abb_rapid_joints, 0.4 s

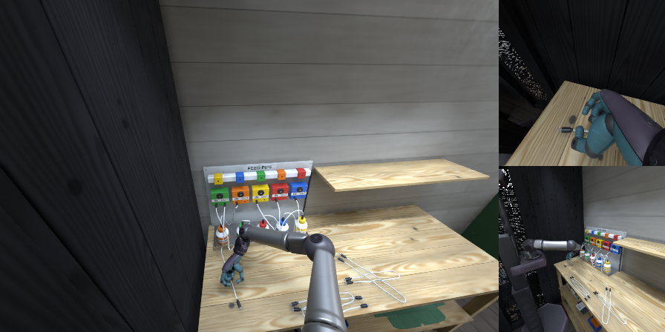R joints 26 95 67 72 -42 75 -49, 452 156 81, -59 -18 -78, -8 98 -16, 13, tips 18 27 106, 17 66 108, 6 44 74, -10 40 66, -21 39 60. Torso joints 831. Base. Camera 34 142 925, 87 -11 -47, -13 -99 0
MoveAbsJ [25.8,95.4,66.9,71.7,-42.4,75.1,-48.6], vmax, fine, tool0;
g_MoveTo 13.2;
Set_thumb [17.6,27.0,106.3];
Set_index [17.4,66.5,107.7];
Set_middle [6.0,43.8,74.3];
Set_ring [-9.9,39.9,66.0];
Set_little [-21.2,39.0,59.6];
Set_torso [830.9];
Set_base [0.0,0.0,0.0];

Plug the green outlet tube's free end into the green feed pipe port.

MoveAbsJ [24.6,101.2,67.0,69.1,-45.0,78.3,-67.0], vmax, fine, tool0;
g_MoveTo 13.7;
Set_thumb [17.7,26.9,106.3];
Set_index [17.3,66.4,107.7];
Set_middle [6.0,43.9,74.7];
Set_ring [-10.0,39.9,65.8];
Set_little [-20.9,38.9,59.7];
